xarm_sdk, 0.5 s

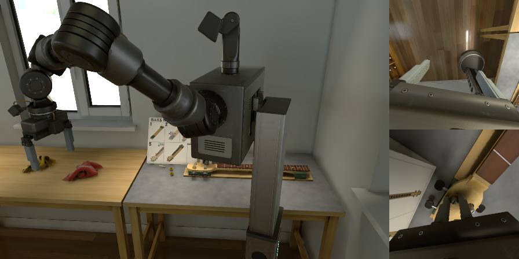R 311 -430 865, 0 1 -100, -88 47 0, 21. L 418 476 1332, 0 0 -100, 0 -100 0, 110. Base. Camera -228 969 1692, 37 -85 -38, -92 -39 -2
right.set_servo_cartesian([311.5, -430.3, 865.1, 179.9, 0.3, -117.8])
right.set_gripper_position(163)
left.set_servo_cartesian([417.7, 476.3, 1332.4, 180.0, 0.0, 0.0])
left.set_gripper_position(850)
base.move(0.0, 0.0, 0.0)

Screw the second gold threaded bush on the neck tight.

right.set_servo_cartesian([310.7, -430.8, 865.0, 179.9, 0.3, -180.1])
right.set_gripper_position(0)
left.set_servo_cartesian([417.6, 476.0, 1332.3, 180.0, 0.0, 0.0])
base.move(-0.2, -0.1, 0.0)
